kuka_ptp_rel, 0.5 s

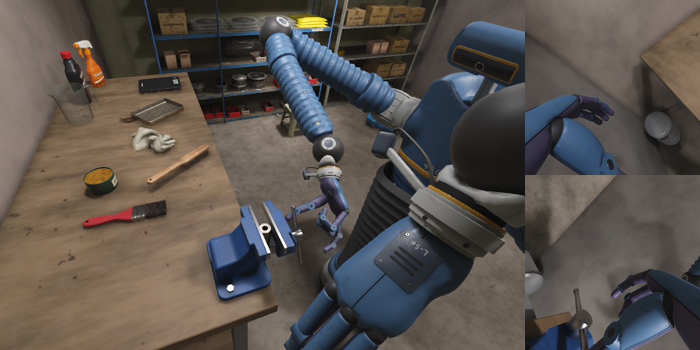R joints -44 138 55 132 38 -23 -21, 667 -24 967, 92 24 -32, -36 83 -41, 74, tips 28 -23 139, 15 97 142, 7 35 80, -9 32 71. L joints 104 31 -54 84 60 -103 41, 855 190 1191, 0 0 -100, -100 0 0, 116, tips 15 27 139, 23 -111 142, 6 -111 142, -10 -112 137. Torso joints 220. Camera 1006 225 1506, -45 -61 -66, -82 57 3

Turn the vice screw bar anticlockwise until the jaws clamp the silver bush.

R: PTP_REL {A1 -10.72, A2 6.64, A3 5.69, A4 -4.37, A5 -7.29, A6 -5.52, A7 4.44}
R: GRIP(74.7)
R: SET_thumb({thumb_x -7.5, thumb_y -3.6, thumb_z -1.9})
L: PTP_REL {A1 -0.08, A2 -0.11, A3 -0.08, A4 -0.14, A5 -0.08, A6 0.06, A7 0.03}
